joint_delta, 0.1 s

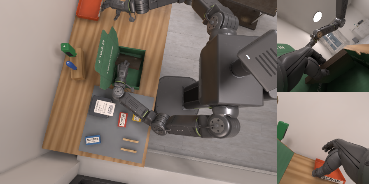R joints 19 61 -22 108 14 -41 71, 603 -363 1024, 58 13 -80, 79 -32 52, 68, tips 13 -1 104, 18 80 106, 4 80 106, -11 80 102, -23 78 91. L joints 38 8 -44 66 110 -63 -84, 487 -112 915, -10 -69 -72, 7 72 -69, 10, tips 12 -21 104, 20 -43 105, 5 -44 105, -9 -36 47, -18 -35 43. Torso joints 771. Base. Camera 420 180 1865, -1 -13 -99, -100 -6 2

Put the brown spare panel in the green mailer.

R500500500500500500500499t500500500m500500500l499503499 L499510498517495502510491t500501500i500499500m501500500r500501500l500500500 B500500500
